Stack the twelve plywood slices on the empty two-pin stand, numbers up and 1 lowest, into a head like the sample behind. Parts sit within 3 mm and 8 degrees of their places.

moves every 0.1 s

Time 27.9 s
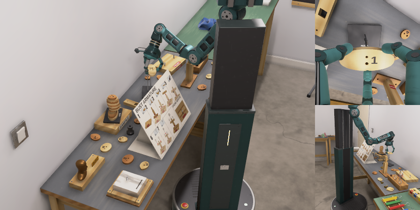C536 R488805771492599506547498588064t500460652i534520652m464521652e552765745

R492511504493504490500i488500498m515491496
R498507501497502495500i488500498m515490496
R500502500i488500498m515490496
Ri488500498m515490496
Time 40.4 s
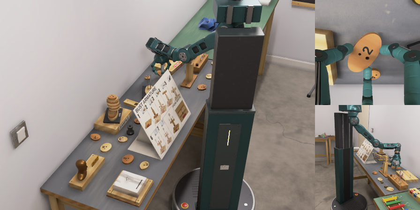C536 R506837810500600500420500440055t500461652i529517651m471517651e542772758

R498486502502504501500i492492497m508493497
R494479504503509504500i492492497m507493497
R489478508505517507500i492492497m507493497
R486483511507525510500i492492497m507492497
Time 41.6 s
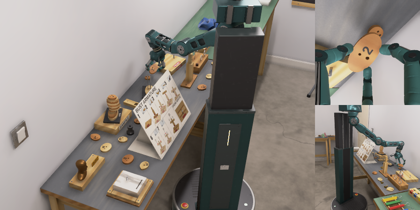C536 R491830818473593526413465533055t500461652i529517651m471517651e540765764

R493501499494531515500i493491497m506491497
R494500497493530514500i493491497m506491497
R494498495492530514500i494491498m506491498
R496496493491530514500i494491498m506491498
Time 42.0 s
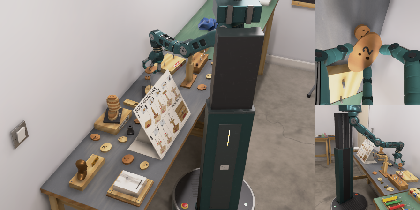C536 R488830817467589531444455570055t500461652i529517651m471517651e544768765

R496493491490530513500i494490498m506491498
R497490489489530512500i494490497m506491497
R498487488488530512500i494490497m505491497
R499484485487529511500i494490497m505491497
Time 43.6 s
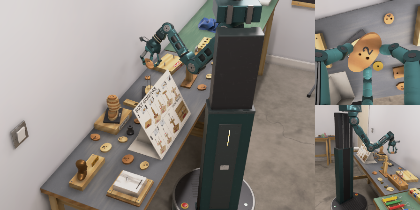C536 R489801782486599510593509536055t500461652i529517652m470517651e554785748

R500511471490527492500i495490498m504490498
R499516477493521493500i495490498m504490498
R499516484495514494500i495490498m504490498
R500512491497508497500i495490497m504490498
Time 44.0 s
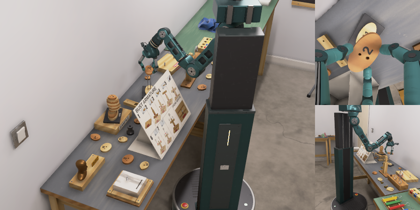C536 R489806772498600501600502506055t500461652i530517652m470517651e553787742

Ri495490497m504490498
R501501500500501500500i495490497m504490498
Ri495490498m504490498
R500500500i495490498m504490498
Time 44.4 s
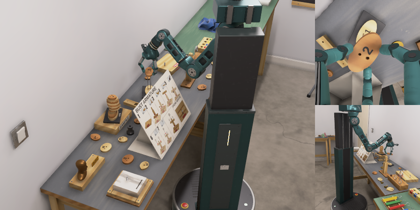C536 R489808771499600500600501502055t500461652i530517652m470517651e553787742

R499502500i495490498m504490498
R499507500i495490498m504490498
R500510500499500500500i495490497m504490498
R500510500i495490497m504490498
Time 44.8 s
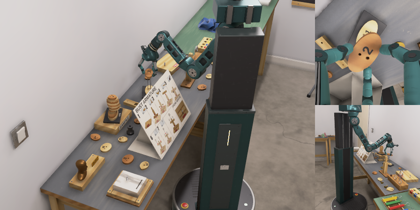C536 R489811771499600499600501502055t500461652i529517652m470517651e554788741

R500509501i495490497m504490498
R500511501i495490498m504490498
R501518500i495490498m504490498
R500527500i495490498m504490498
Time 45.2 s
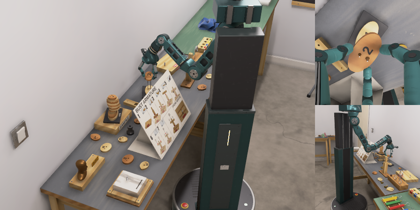C536 R489817771499600499600501502055t500461652i530517652m470517651e556789740

R500535500i495490498m504490498
R500538500i495490498m504490498
R501537499i495490497m504490498
R501531500i495490497m504490498
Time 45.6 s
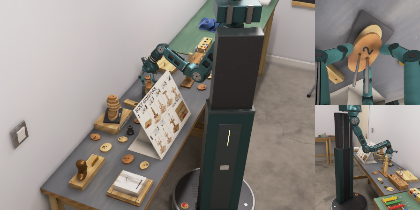C536 R489832771499600499600501502055t500461652i529517652m470517651e560791737

R500523500i495490497m504490498
R500514500i495490498m504490498
R500506500t500506499i497495499m502495499
R501502500t500499500i500500501m501500500
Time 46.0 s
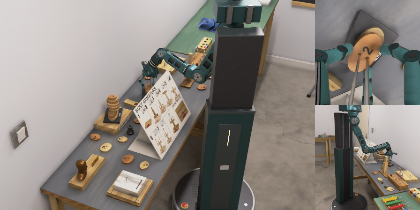C536 R489837771499600499600501502056t500461652i530517652m470517651e561792736

Ri501500500m499500500
Rt500499500i501501500m498501500
Rt500499500i502501499m498501500
Rt500498500i502501500m497501500
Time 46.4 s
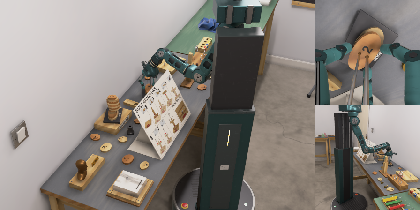C536 R489837771499600500600501502060t500458652i532518652m468518652e562792736

Rt500494500i507504500m493504500
Rt500496500i507504501
Rm495503501
Ri503502500m497502501
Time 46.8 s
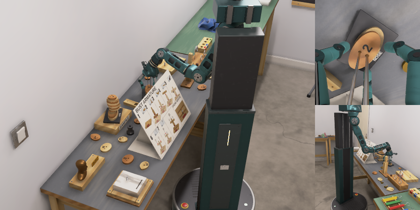C536 R489837771499600499600501502073t500454652i539522653m461522652e562792736

hold
hold
R500491500
R500480500
R499466500
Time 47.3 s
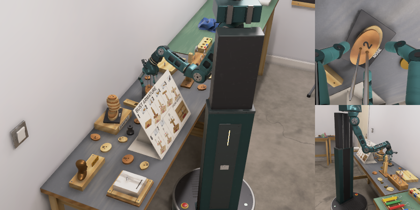C536 R489832771499600500600501502075t500454652i539523652m461523653e561792737

R499456500
R499448500
R499445499500500500500t500503500i498499500m503499500
R495446497502498504500t500508500i493496500m507496500
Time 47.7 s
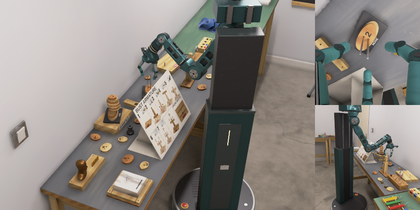C536 R489810771498600500600502502072t500456653i539522652m462522653e556789740

R491449495505496508500t500512500i490494500m511494500
R487456492507495512500t500512500i490494500m511494500
R485463490508495514500t500512500i490494500m511494500
R482467490508494515500t500503499i497498499m504498499
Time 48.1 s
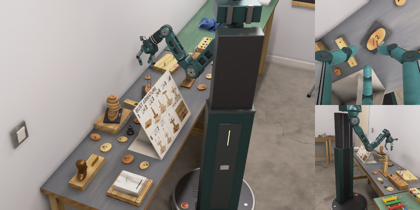C536 R483793768480597510598519510043t500471653i527515652m475515653e552787741

R480467490508493515500t500506498i492495498m508495497
R479467490508492514500t500502500i497498500m502499500
R479468491506492511500t500503500i497498500m503498500
R482475493504494507500t500499501i501500501m499501501
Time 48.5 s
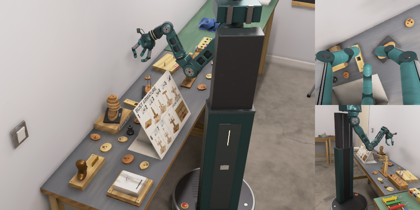C536 R474779764461591516591535523035t500474652i523513652m478513652e549785740

R488484495502496504500t500501500i498499500m502499500
R495493498501498502500t500506498i492496497m507496497
Rt500500501i500500501m499501500
R500499500t500498501m497502501
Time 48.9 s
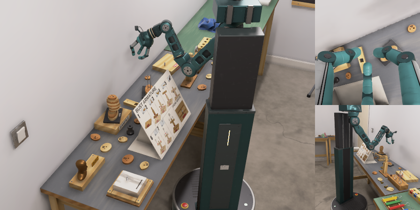C536 R471777763459590516589536526030t500476652i520511652m480511651e546784740

hold
Ri502501500 B499500499
B493500495
B483500487
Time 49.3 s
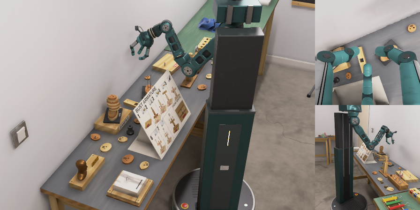C536 R472777763459590516590536525036t500474652i523513652m478513652e547784740

B470501477
R501499496 B458501467
B448502460
R501499496 B440502454
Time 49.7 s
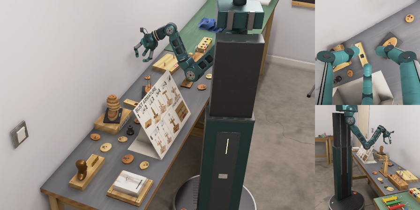C536 R479777757461590520592537516036t500474652i523513652m478513652e550784728

B435503450
B432503448
R499500501 B433503447
B435503450
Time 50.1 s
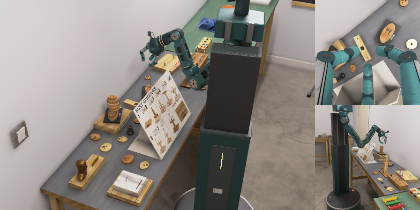C536 R488776745464590526593536503036t500474652i523513652m478513652e554784706

B440503454
B448502460
B458502468
R500501502 B470501477
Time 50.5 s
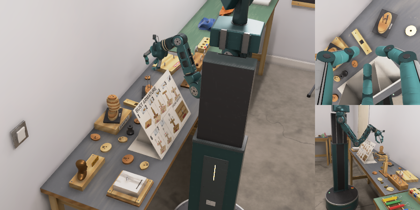C536 R493776735467590530593536492036t500474652i523513652m478513652e555784688

B482501487
B492500498
B488500509
R500501502 B475500522
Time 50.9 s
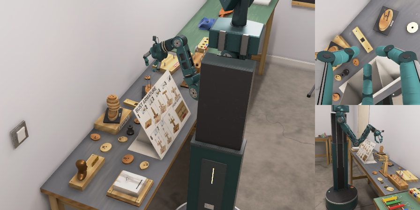C536 R492777731467590529593537492036t500474652i523513652m478513652e554784683

B459499534
R496497491 B447498545
R496497490 B440498551
B438497553
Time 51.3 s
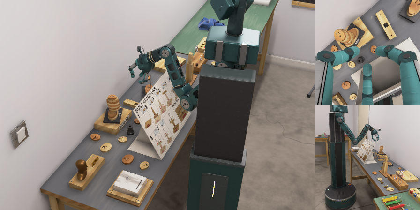C536 R472776697464590526593536504036t500474652i523513652m478513652e541784661

B441497551
B449498544
B461499532
B475499521
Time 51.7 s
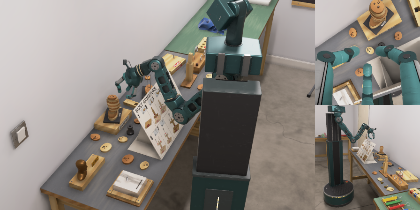C536 R459776665461590522592536515036t500474653i523513652m477513652e531784635

hold
R501501506
hold
hold
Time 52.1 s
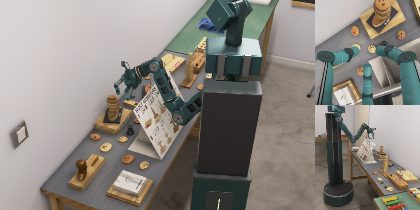C536 R459777665461590521592536515036t500474652i523513652m477513652e530784632

hold
hold
hold
hold
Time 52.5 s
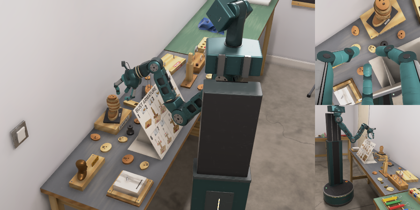C536 R459776664461590521592536515036t500474653i523513652m477513652e530784632

hold
R499491502500499500500
R496480501502496499500
R487472503506488498500
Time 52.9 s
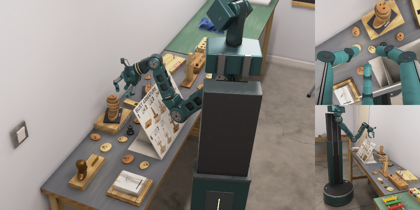C536 R458771665461590521591535520036t500474652i523513652m477513652e528781634

R479472507509481497500
R473481511511474496500
R471495513513471495500
R471506512514469495500
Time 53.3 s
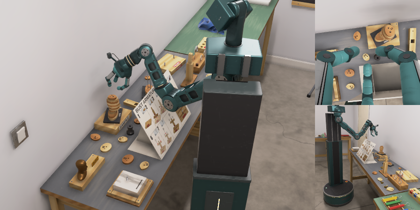C536 R446766669459589521579523557036t500474653i523513652m477513652e519770641

R472512510515469496500
R474516509516469496500
R475519508516469495500
R477520508516469495500
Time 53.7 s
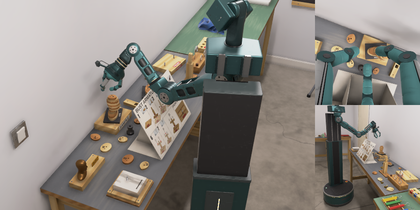C536 R435773672456587522547502588036t500474653i523513652m477513652e514763645

R478521508516470495500
R481522507517470494500
R483521505517470494500
R486520503517470494500
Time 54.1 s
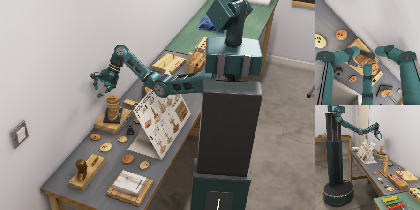C536 R428782675453585522506478597036t500474653i523513652m477513652e508753646

R488520503517470493500
R491519502518470493500
R494517500518471493500
R497516499518471492500
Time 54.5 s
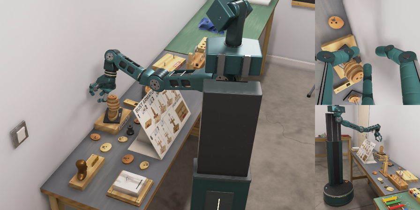C536 R424789676452584524464456582036t500474653i523513652m477513652e503745645

R498515498518471492500
R500514497518471491500
R501514496517472490500
R503512496517472490500
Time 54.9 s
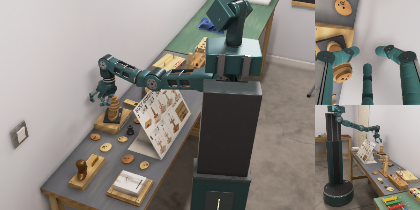C536 R424795675453584525430447548036t500474653i523513652m477513652e499741640

R504511496517472489500
R505511496517472488500
R506510495517472488500
R507510494517472487500
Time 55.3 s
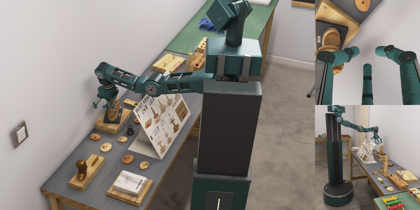C536 R426800673456585527412453502036t500474653i523513652m477513652e497745634

R507509494516473486500
R508508494515473486500
R509509494515473485500
R510509494515472485500
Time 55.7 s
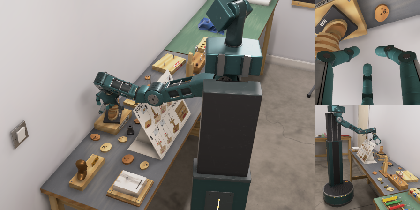C536 R430803671463588530412477459036t500474653i523513652m477513652e499753628

R510508493514472484500
R511509493513473483500
R511509493513473483500
R511509493512473482500
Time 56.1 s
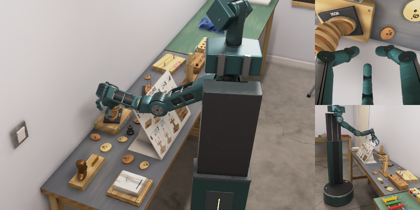C536 R435807668471590534433506426036t500474653i523513652m477513652e503762621

R512509493512473481500
R512509493511474480500
R513511493510474480500
R513511494509474480500
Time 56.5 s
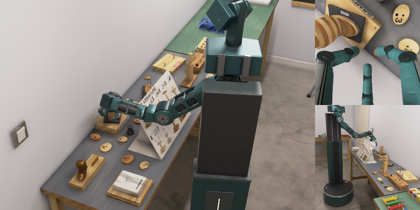C536 R440811666483591539470533410036t500474653i523513652m477513652e508770616

R513512494508474479500
R513513495507474478500
R513515495507475477500
R513516495506476476500
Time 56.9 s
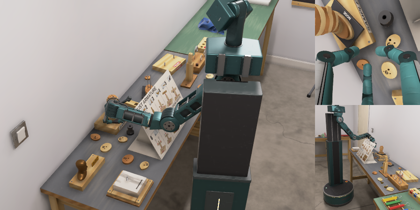C536 R446817664497589545516545412036t500474653i523513652m477513652e515777613

R513517496504476475500
R514519497503477474500
R514521497503478474500
R512523498502480476500
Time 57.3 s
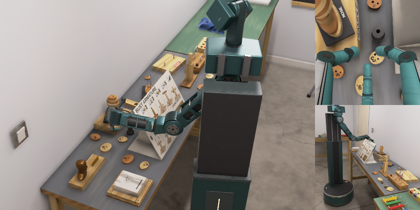C536 R451825662514585551558535426036t500474653i523513652m477513652e519781611

R510523499500483479500
R508519499499487484500
R505513500500492489500
R503507500500496495500
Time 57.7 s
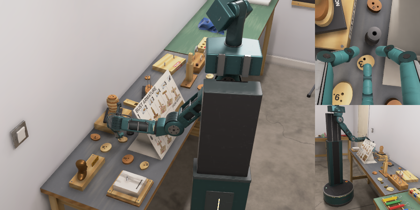C536 R455832662523581554575521437036t500474653i523513652m477513652e520782611

hold
hold
hold
R501507499t500506500i496497500m504498500
R501515499500500499500t500511500i491495500m509495500
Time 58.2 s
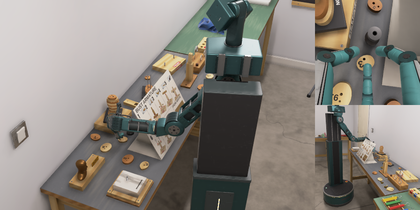C536 R455833662523581554575521437034t500475653i522513652m478513652e520782611

R500519499t500503499i497498499m503498499
R499518499t500506497i492495496m509495496
R500515499t500503500i497498500m503498500
R500511499t500502501i499499501
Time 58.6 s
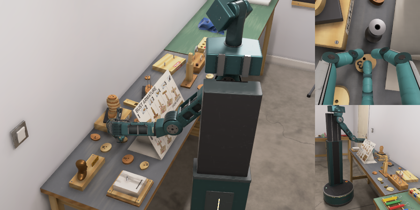C536 R455840662524581554576520438015t500484651i514508650m487508650e518781611

R500508500t500501501i500500502m500500502
R500507500t500502499i497498499m503498499
Rt500507497i491495496m507496497
R501503499t500510496i487493493m509495495
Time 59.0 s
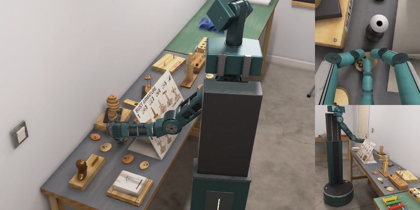C536 R455842662523581554576520438007t500487651i511506651m492505649e517780611

R501502492
R500500484t500495503i506503504m493504504
R500499478
R500500476m493504504
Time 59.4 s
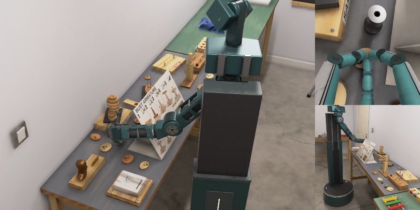C536 R455842656523581554576520438007t500487652i511506652m492505650e518781609

R500501475t500498501m493504504
R500501476m492505504
R500501476m491505504
R500502476m490506504
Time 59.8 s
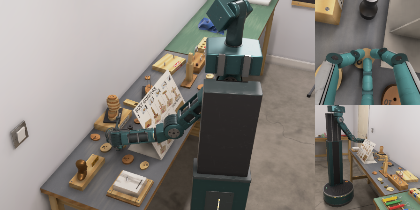C536 R455842647523581554576520438010t500485653i513507653m491505650e518781604

R500502475
R500502475m489507505
R500502478m488507505
R500501483t500498500i502501500m485509505
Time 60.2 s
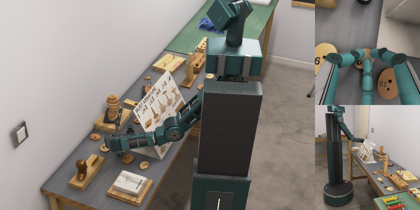C536 R455842637523581554576520438010t500485653i513507653m491505650e517780600

R501495490t500496500i504502500m482510505
R500488495t500498500i502501500
R500482499t500494500i506503500m481511504
R500478500t500497500i502501500m489507502
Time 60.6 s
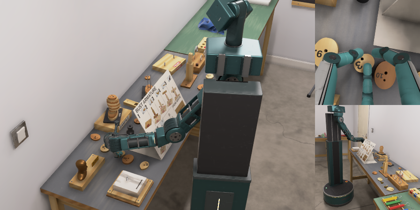C536 R454838634523581554576520438028t500481653i516509653m474515655e519781599

R501480501t500493500i506504500m499500499
R501485501t500493500i506504500m504498498
R500492500m505497498
R500497500m503498498
